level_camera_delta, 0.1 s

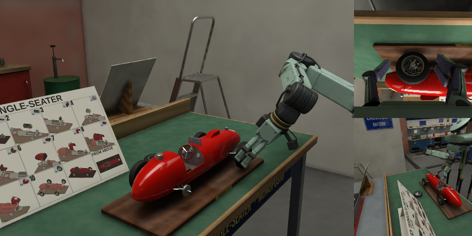R 220 441 1058, -46 82 35, -60 0 -80, 103. Base. Camera 508, 0 29 96, 100 1 0

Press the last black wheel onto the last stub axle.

R518449487500500500500 B500500500
